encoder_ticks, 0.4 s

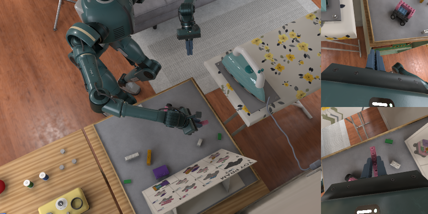R joints 95 43 -100 65 -59 50 -39, 666 -234 94, 43 51 -75, 76 -65 1, 14. L joints 73 48 -64 124 -109 69 23, 453 71 128, 42 -50 -75, -77 -63 -1, 3. Torso joints 240. Base. Camera 779 -800 1391, -21 38 -90, 86 51 1
3127,2541,907,2786,1372,2613,1607,14,2879,2590,1315,3460,813,2834,2313,3,240,0,0,2048

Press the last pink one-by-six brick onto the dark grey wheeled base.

3310,2648,732,3122,1127,2492,2097,0,2884,2590,1318,3459,819,2838,2313,7,237,0,0,2048
